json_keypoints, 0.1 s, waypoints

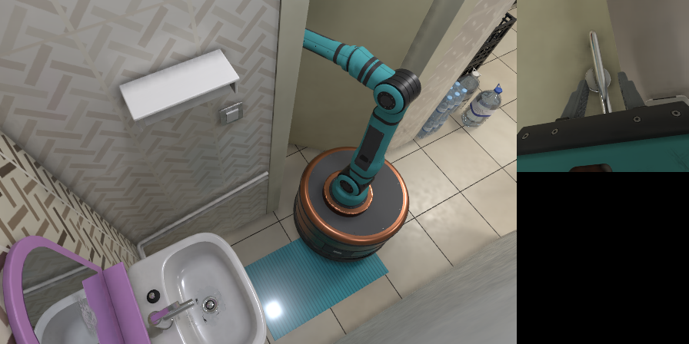R 124 -719 1038, -35 -73 -59, 90 -44 0, 46. Camera 829 424 2103, -22 -41 -88, -88 47 0
{"arm": {"points": [166.1, -632.1, 1109.0, 94.5, -704.8, 1037.8, 153.6, -733.6, 1038.0]}}

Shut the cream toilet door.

{"arm": {"points": [163.4, -637.2, 1107.3, 91.7, -710.1, 1036.5, 150.8, -738.8, 1036.7]}}
